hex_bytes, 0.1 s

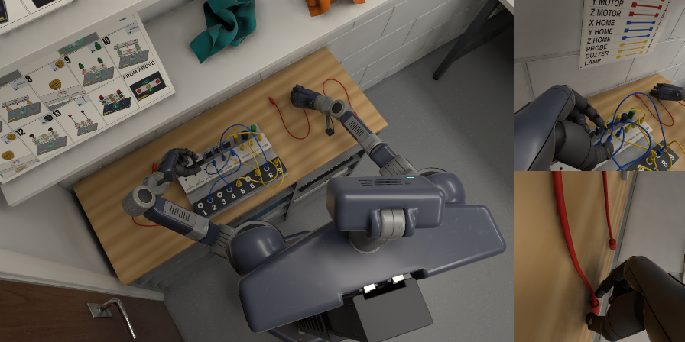R 175 1433 808, -6 60 80, -100 0 -8, 12, tips 14 28 125, 15 66 126, 6 43 74, -10 40 66, -22 40 59. L -177 1184 428, 69 69 19, 27 0 -96, 12, tips 15 -28 124, 15 -66 125, 7 -43 74, -10 -40 66, -22 -39 59. Base. Camera 1444, 1 95 32, 100 -1 0

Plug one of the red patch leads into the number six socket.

800800800800800800F7B800800800800800800800800800800800800800800800800800800800800800E02800800800800800800800800800800800800800800800800800800
